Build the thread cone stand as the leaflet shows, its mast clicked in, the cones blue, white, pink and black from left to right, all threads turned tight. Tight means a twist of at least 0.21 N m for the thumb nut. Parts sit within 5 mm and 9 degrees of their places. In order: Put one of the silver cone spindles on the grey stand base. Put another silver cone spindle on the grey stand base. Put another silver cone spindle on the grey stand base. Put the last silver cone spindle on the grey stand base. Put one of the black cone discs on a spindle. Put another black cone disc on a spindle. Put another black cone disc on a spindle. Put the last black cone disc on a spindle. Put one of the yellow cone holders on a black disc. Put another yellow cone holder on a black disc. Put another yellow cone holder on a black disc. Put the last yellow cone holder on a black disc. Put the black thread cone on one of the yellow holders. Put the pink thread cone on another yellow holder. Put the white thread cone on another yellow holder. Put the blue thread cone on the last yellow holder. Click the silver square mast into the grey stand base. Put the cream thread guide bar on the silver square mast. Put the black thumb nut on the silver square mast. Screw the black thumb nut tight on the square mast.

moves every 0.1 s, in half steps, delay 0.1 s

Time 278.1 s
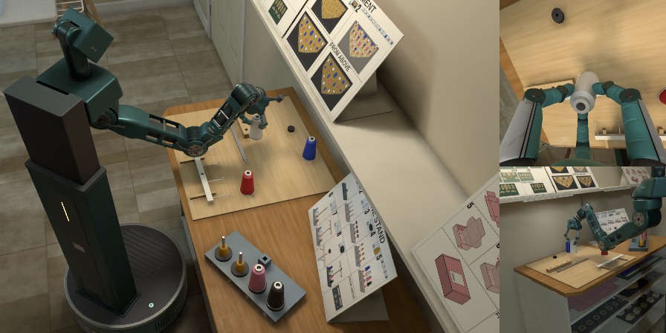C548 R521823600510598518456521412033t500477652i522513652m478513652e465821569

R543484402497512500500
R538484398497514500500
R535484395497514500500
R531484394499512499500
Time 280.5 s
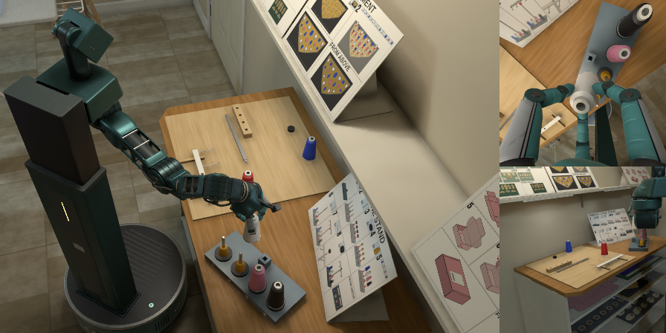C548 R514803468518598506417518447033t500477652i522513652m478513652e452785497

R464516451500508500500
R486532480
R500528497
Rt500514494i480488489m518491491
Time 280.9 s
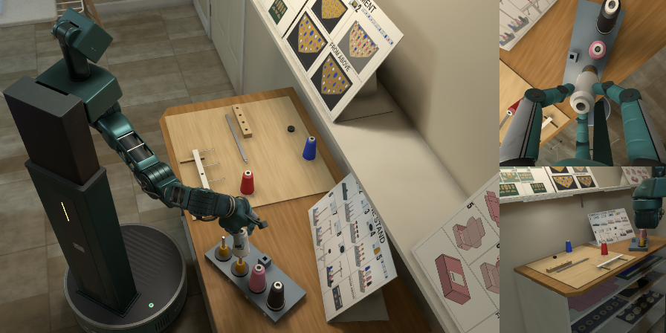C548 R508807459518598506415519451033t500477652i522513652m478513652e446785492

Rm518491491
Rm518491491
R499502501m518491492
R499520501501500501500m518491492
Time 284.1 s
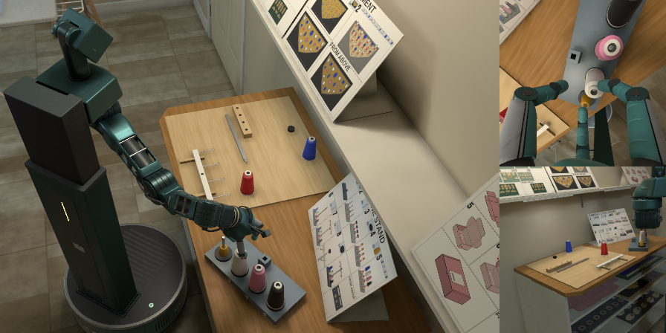C548 R512816466517598509417519448054t500465653i531518653m470517652e449793496

R556452591500482503500
R556456594500482503500
R559466594501488501500
R562482594503496503500
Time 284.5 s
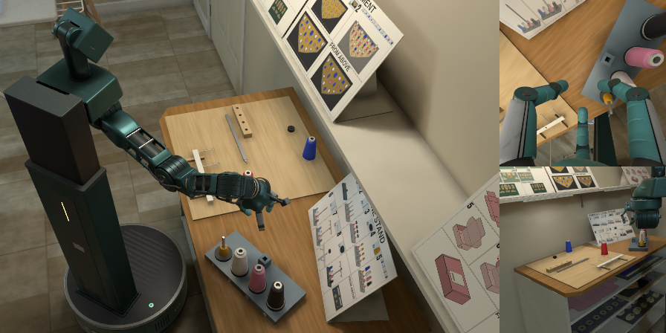C548 R524808486514598511423518438054t500465653i531518653m470517652e458787505

R568500591503506503500
R573512591503514503500
R573520591503516503500
R569520592501516501500
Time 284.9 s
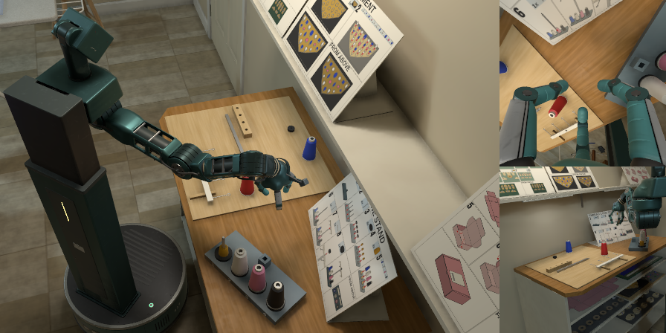C548 R537809502512599512419517443054t500465653i531518653m470517652e465786513

R565520594500516500500
R562520597501516499500
R559518600500514497500
R555516601500512497500
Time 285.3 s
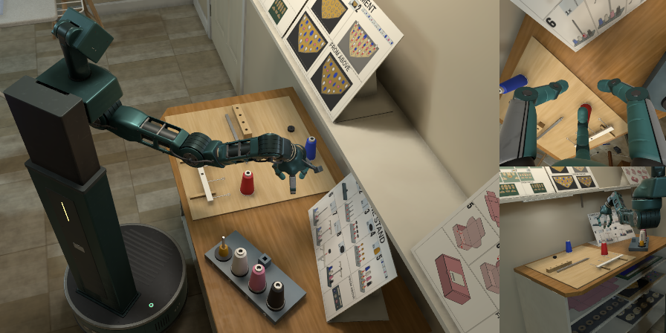C548 R552813525513599511413517454054t500465653i531518653m470517652e473788530

R552516604500512494500
R548514605500512494500
R544514607501510493500
R540512608500508492500
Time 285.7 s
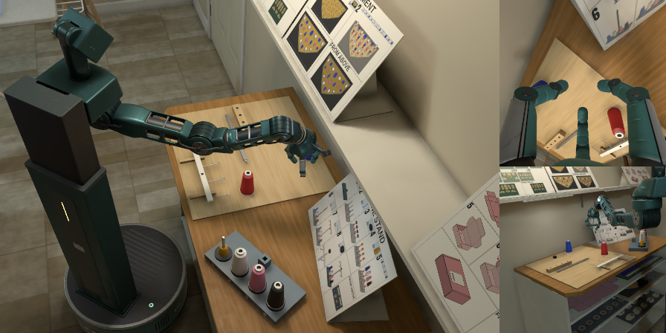C548 R562816547517598510410519461054t500465653i531518653m470517652e476788544

R535512610500508492500
R532510613501508490500
R527510613500506489500
R523510614500504489500
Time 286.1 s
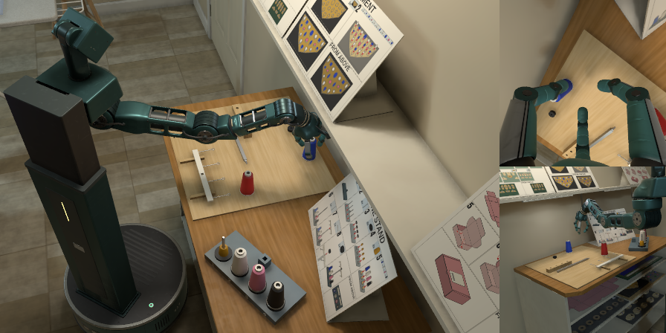C548 R568819567522597510409525466054t500465653i531518653m470517652e477789555

R518510610501502487500
R517512600503502489500
R509528565501502493500
R505538527
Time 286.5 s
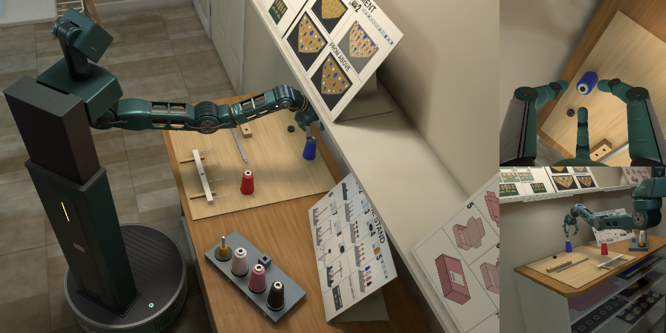C548 R572821589530595510411531468054t500465653i531518653m470517652e477791568

R500532503
hold
hold
hold
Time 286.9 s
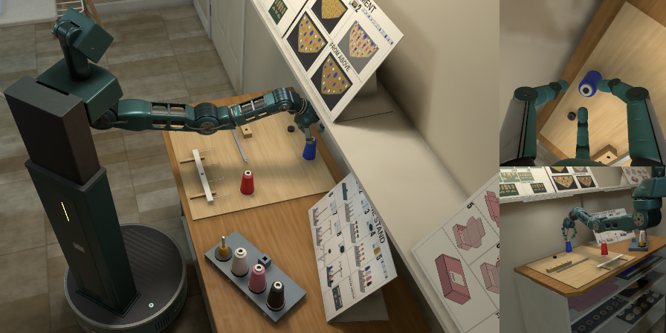C548 R573826590530595510411532468054t500465653i531518653m470517652e476793570

R500514500
R501530499
R501546499
R500552500
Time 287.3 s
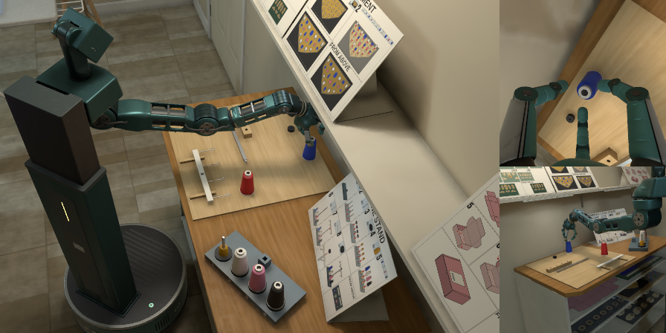C548 R573832590530595510411532468054t500465653i531518653m470517652e475796570

R500546500
R500534500
R500518500
hold
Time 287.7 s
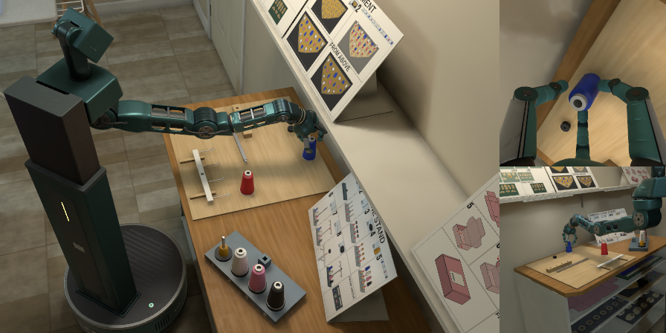C548 R573839590530595510411532468054t500465653i531518653m470517652e475798570

hold
Rt500503500i497498500m502499500
Rt500509500i492496500m507496500
Rt500512500i489494500m510494500
Rt500502499i497499499m502499499
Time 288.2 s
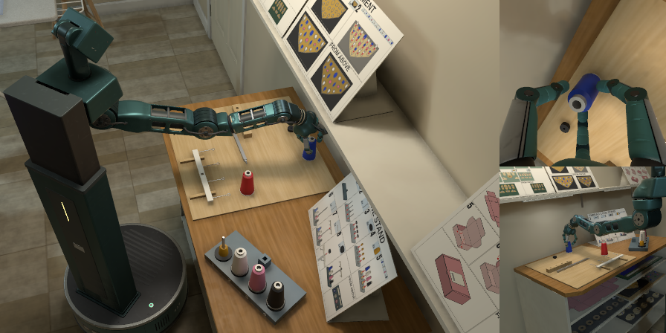C548 R573839590530595510411532468043t500471653i526515653m474515652e475799570

Rt500506497i492495496m508496497
Rt500512495i485491493m514492494
R500498500t500516494i481489491m519489492
R500484500
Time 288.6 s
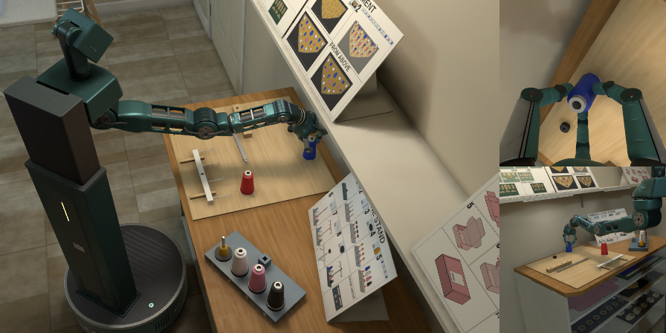C548 R573839590530595510411532468035t500475652i522513651m477513651e475799570

R500468500m517490492
R500448500
R500438500i483490492
R500440500
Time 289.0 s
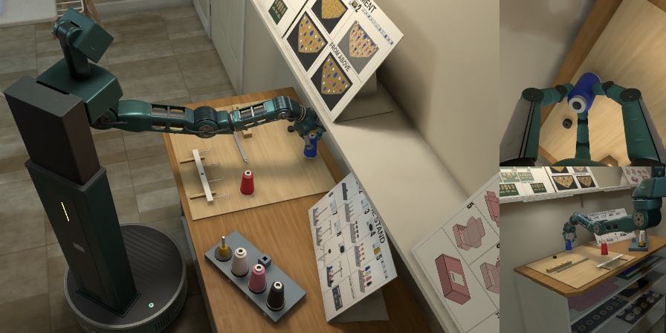C548 R573834590530595510411532468034t500475652i522513651m478513652e475797570

R500456500
R499478501
hold
hold
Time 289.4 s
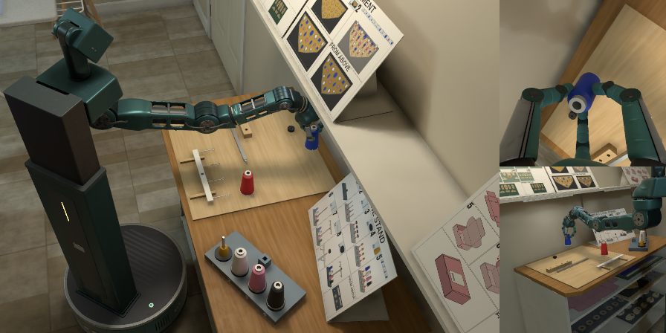C548 R573824590531595510411532468034t500475652i522513651m478513652e476792570

R499500499
hold
hold
R498494482501502499500
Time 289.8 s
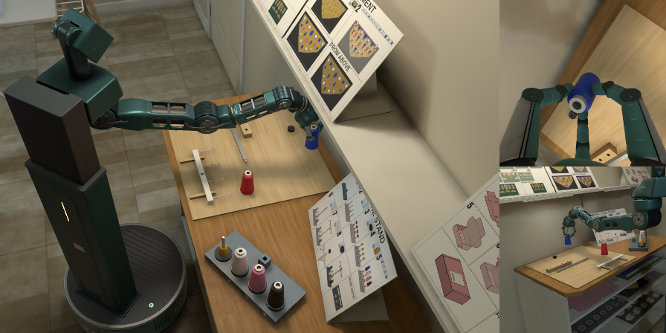C548 R573824590531595510411532468034t500475652i522513651m478513652e476792570

R498490459503504500500
R495484431504508501500
R493478412506508503500
R490476398506510503500
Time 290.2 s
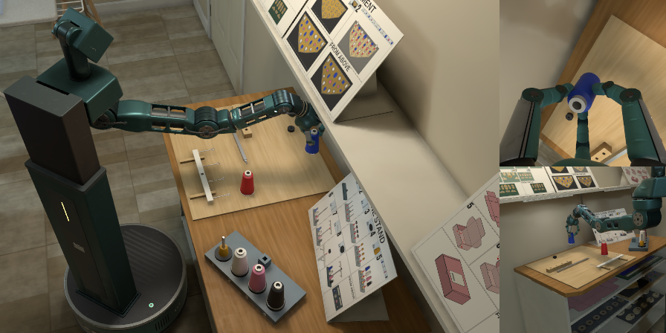C548 R572822580531595511410533472034t500475652i522513651m478513652e476794566

R486474394507510501500
R479476396507510501500
R475474397504510501500
R469476397504510501500
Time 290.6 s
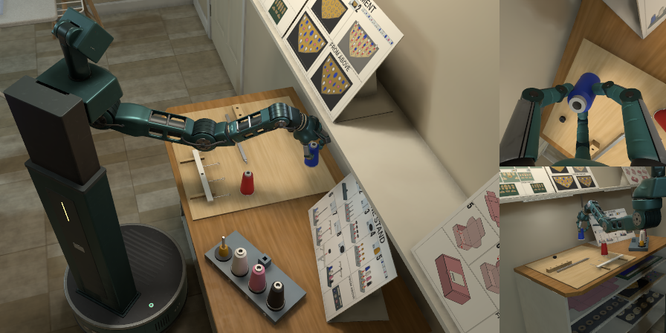C548 R568816556531594513407533481034t500475652i522513651m478513652e475797550

R466476397504508501500
R461476400504508501500
R456476402503508500500
R451478404503508500500
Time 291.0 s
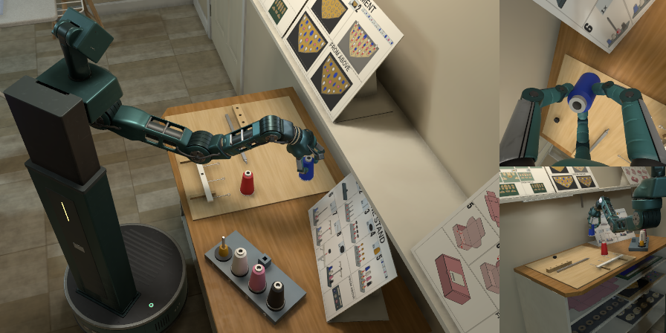C548 R561812537531594514407533487034t500475652i522513651m478513652e473799541

R447480406501506501500
R444480409500506500500
R438480412500506500500
R432480415499506501500
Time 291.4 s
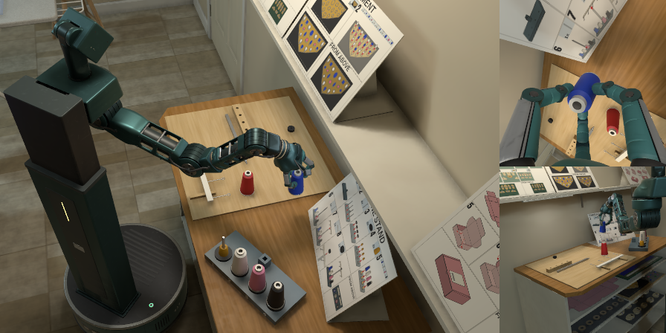C548 R550808518533594513406534492034t500475652i522513651m478513652e469802529

R430482417499506501500
R425484422499506501500
R423486425499506501500
R420488427497506503500
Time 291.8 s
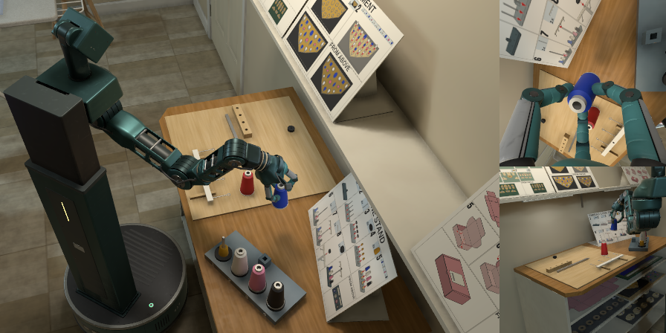C548 R535804501533594511406533496034t500475652i522513651m478513652e463804518

R416488432494506503500
R412490436494504503500
R409492439494504503500
R407494443494506506500
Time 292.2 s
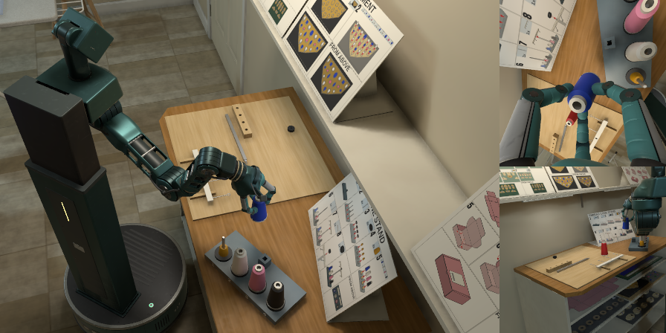C548 R518802486532594506405532498034t500475652i522513651m478513652e455807508

R406494447493506504500
R409500453493506504500i484490492m517489491
R417510459493504504500
R447526474496502504500
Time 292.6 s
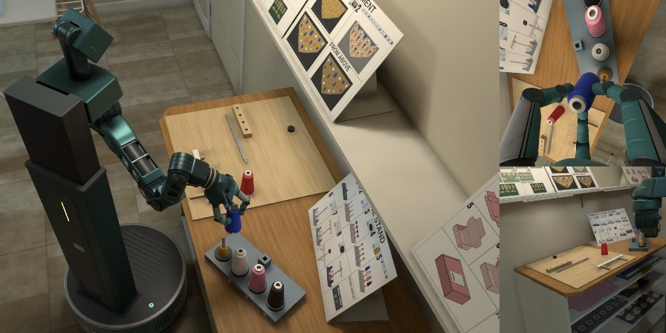C548 R496802475530595499405530501034t500475652i522513651m478513652e443811498

R479536490
R497528500
hold
hold
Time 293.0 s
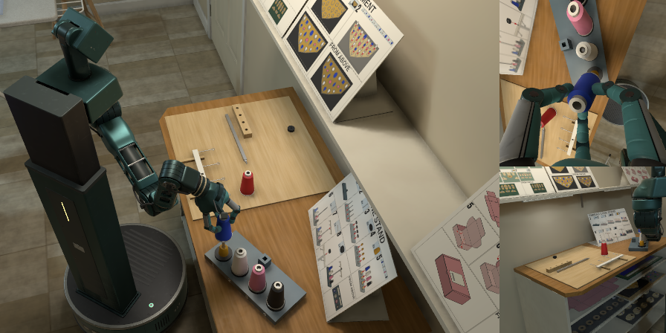C548 R494807473529596499404529501034t500475652i522513651m478513652e440815499

hold
R500518500499500501500
R500540500
R501564501
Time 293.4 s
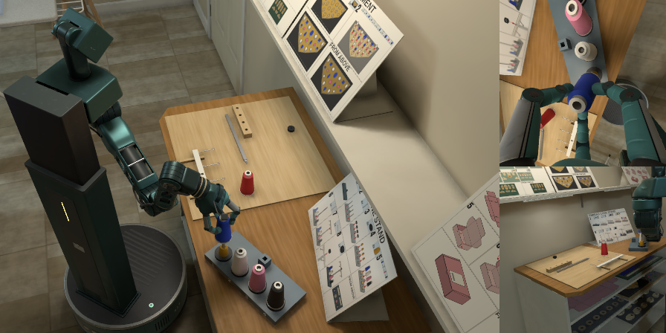C548 R493810473528596498404528501034t500475652i522513651m478513652e440816499

R500576500
R499580501
R499572501
R500556500
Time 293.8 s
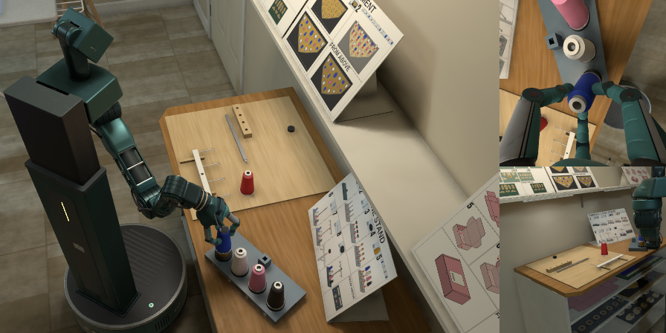C548 R494827473528596498404528501034t500475652i522513651m478513652e435829506

R500538500
R500520500
hold
hold
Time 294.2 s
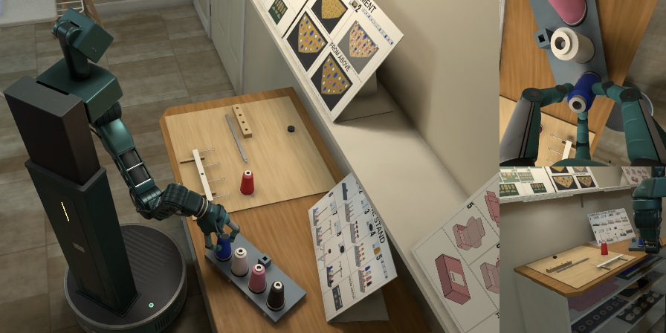C548 R494832473528596498404528501034t500475652i522513651m478513651e433832508

Rt500507497i492495497m509494496
Rt500501500i499500500m501500500
Rt500499500i501500500m499500500
Rt500499500i501501500m499501500
R500502500t500498500i501501500m498501500
Rt500498500i502501500m498501500
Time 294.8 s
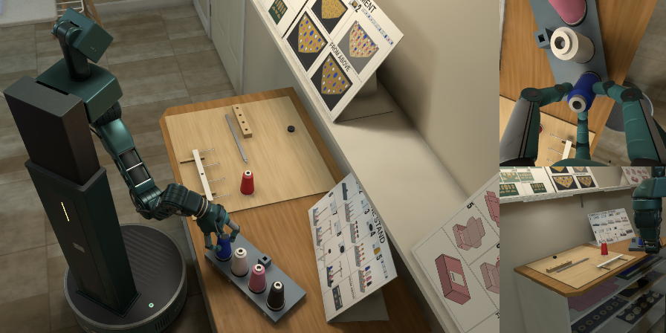C548 R494832473528596498404528501038t500473652i524514652m476514652e433832508

Rt500494500i505503500m495503500
Ri505503500
hold
hold
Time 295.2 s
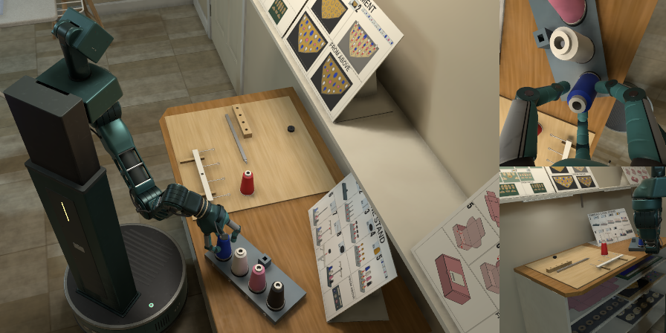C548 R494832473528596498404528501048t500467652i528516652m472516652e433832508

R500490500t500499500
R500472500
R496450499500502500500t500501500
R487428496499506501500t500504499i495497499m504497499
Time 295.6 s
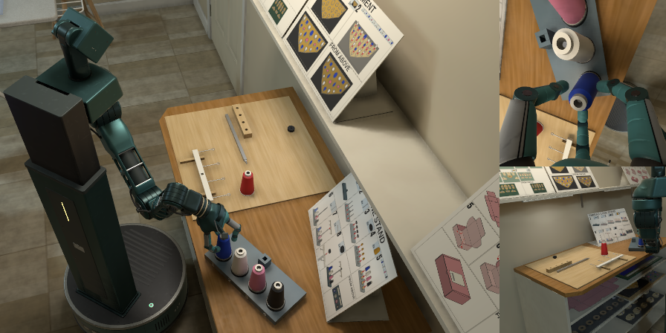C548 R494829473528596498404528501051t500466652i529517652m471517652e435829506

R474424492500514503500t500501500i499499500m501500500
R460436489501522504500t500501500i498499500m501499500
R469462498504522504500t500507499i492495498m508495498
R497488511504514507500t500500501i499500500m500500501
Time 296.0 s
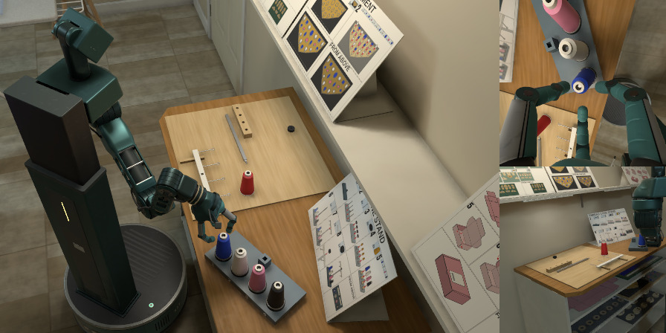C548 R488815471526596495404526512046t500468652i527515652m473516651e437822501

R516504518504506507500t500505499i493496498m507496499
R513506513t500498501i503502502m497502502
R504502504
hold
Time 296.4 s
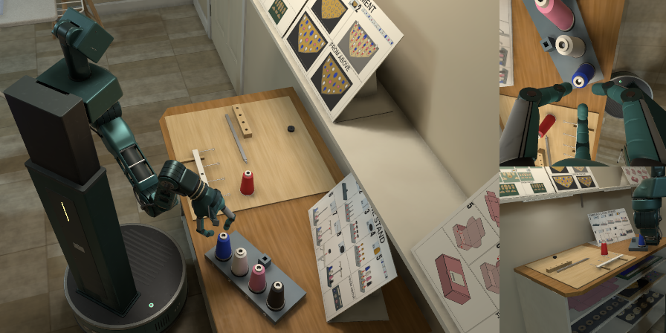C548 R489815474522597497404523517039t500471652i523513652m476514652e439821502

Ri502501500
hold
hold
B500500506
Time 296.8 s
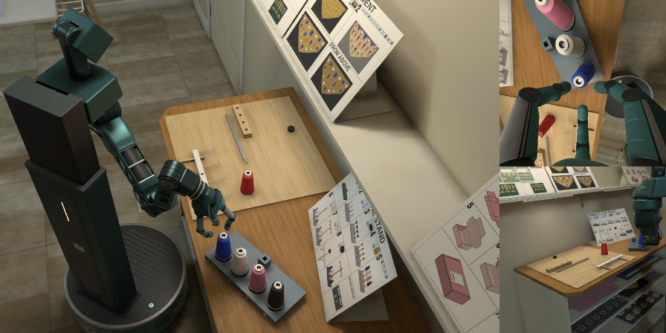C548 R489815474522597497404523517044t500470652i526515652m474515653e439821502

B500500516
B500500529
R500500503 B500500541
B500500551
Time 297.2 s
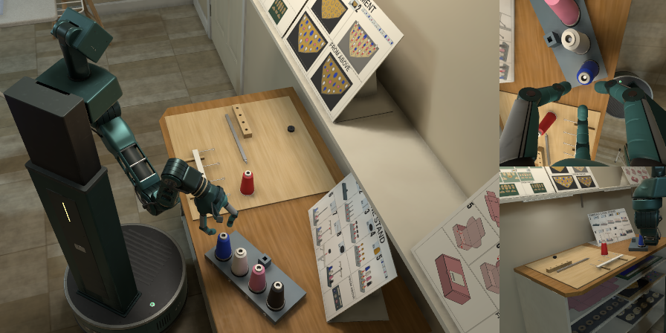C548 R492815478523597498403523513044t500470652i526515652m474515653e441821505

B500500560
R501500501 B500500568
B500500574
B500500578
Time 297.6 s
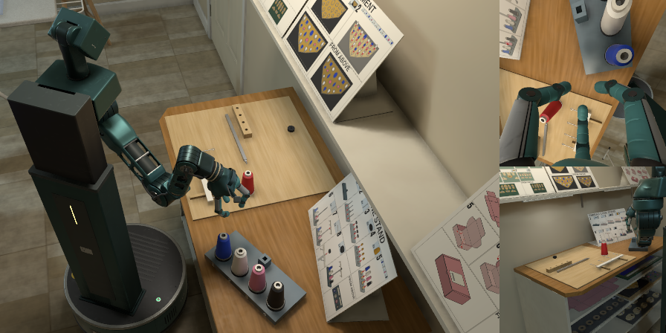C548 R501815497523597501403523496044t500470652i526515652m474515653e446821515

B500500581
R499498501 B500500583
B500500582
B500500579
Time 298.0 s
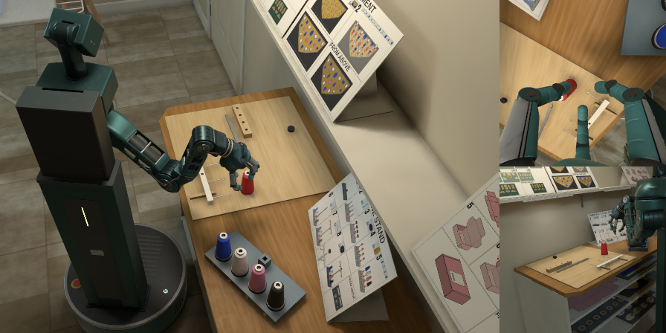C548 R508815526522597506406523474044t500470652i526515652m474515653e451821530

B500500574
B500500568
B500500560
B500500551
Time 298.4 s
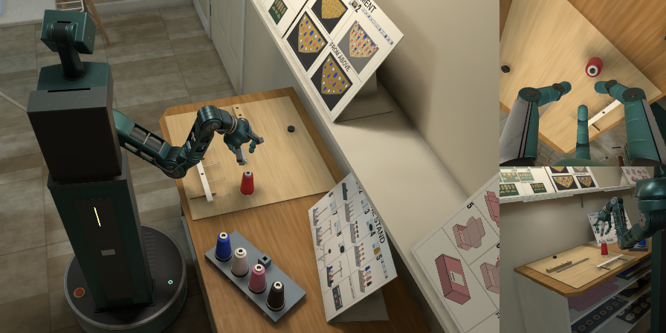C548 R508815553520597511414523454044t500470652i526515652m474515653e451821545

R500500497 B500500541
B500500530
B500500518
B502500507
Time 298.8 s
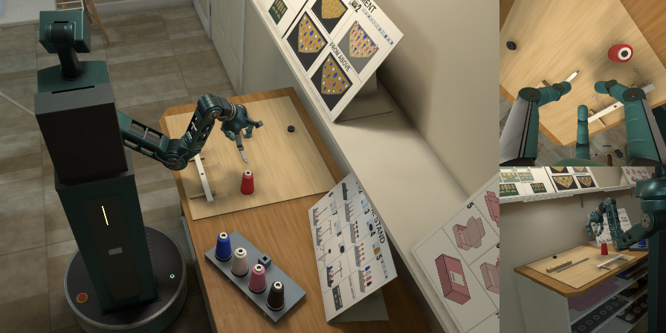C548 R505815568518597513420523444044t500470652i526515652m474515653e450821553

R500500497 B510500501
B523500499
R499500504 B538500499
B550500499
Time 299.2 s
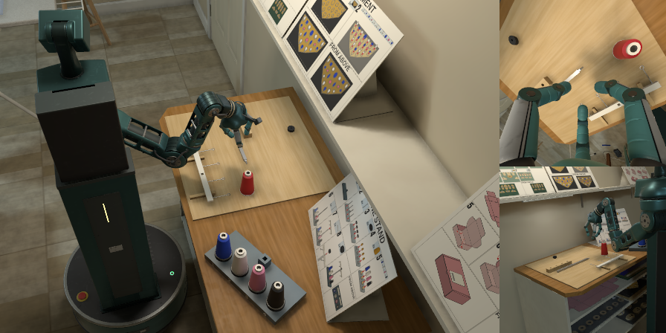C548 R503815574518597514421523443044t500470652i526515652m474515653e447821562

B558500500
B562500500
B561500500
B557500500
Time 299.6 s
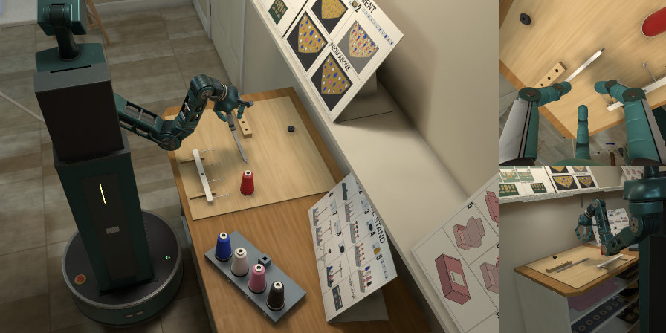C548 R496815599518597514421523443044t500470652i526515652m474515653e440821586

B548500500
B536500500
B522500500
hold
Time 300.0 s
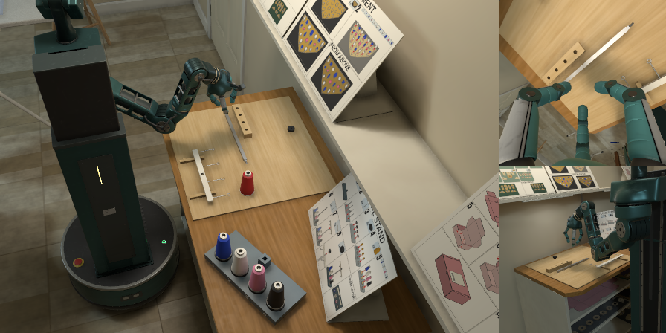C548 R490815616518597513421523443044t500470652i526515652m474515653e435821599

hold
hold
hold
hold
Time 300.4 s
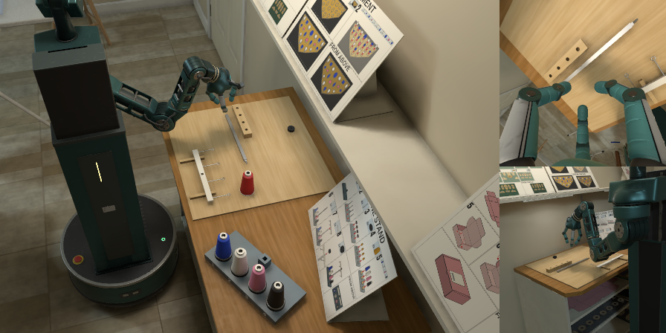C548 R490815616518597514421523443044t500470652i526515652m474515653e435821601

hold
hold
hold
R508510491500504503500
